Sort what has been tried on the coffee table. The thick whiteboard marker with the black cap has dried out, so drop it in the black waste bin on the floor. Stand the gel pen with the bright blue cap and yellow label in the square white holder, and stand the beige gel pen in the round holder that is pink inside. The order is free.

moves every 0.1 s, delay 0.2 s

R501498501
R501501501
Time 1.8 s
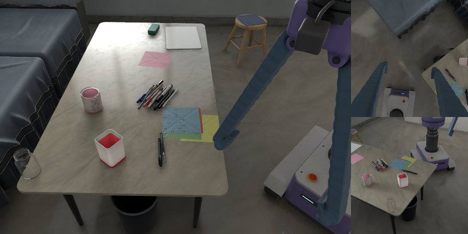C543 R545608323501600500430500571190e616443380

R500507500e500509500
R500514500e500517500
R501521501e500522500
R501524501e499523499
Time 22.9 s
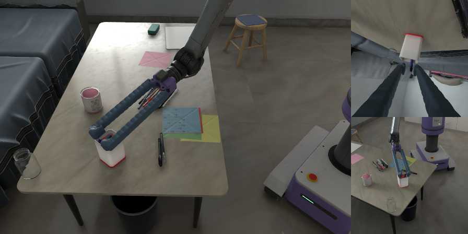C543 R441665397432529433572511431036e563537463

R506492505
R511485511
R515479515
R517478518
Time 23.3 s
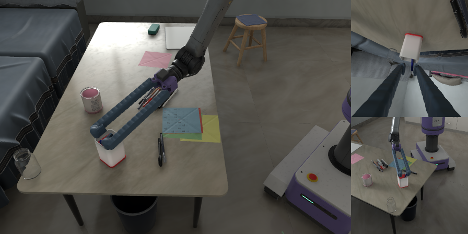C543 R443664398432529433572511431036e563535464

R518482521501498500500
R522487533505493503500
R527492545511487506500
R527498550517481510500
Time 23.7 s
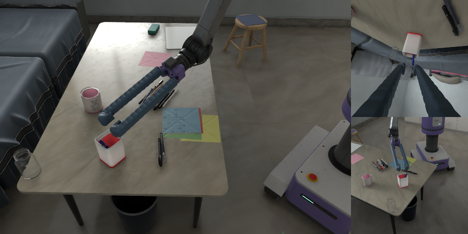C543 R450656406432529433572511431036e566525470

R524505549522476513500
R521510546524473514500
R520509543523473515486
R518508540523473516500
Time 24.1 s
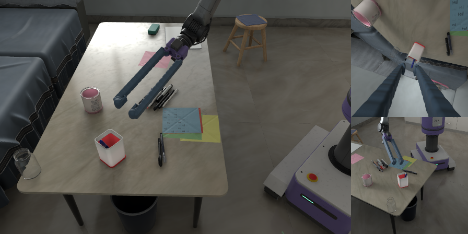C543 R460655425444537425582536456036e571522489

R517508537522473516500
R516507535522474515500
R515507534521474515500
R515506533521472516500
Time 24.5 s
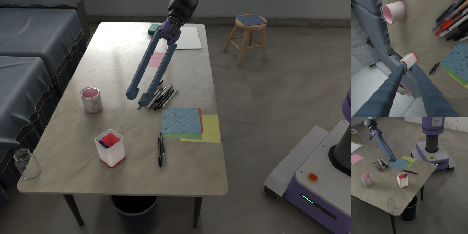C543 R468659443466551421577563507022e574526499

R515507532520472515500
R515506531520472514500
R515506531519471514500
R515506531519470514500
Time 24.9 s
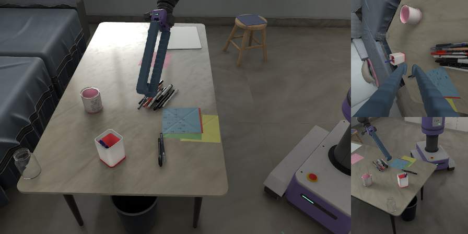C543 R474662458482568429548569554022e574526501

R514506532519470513500
R514505533519469512500
R515506533519469511500
R516507533518469510500
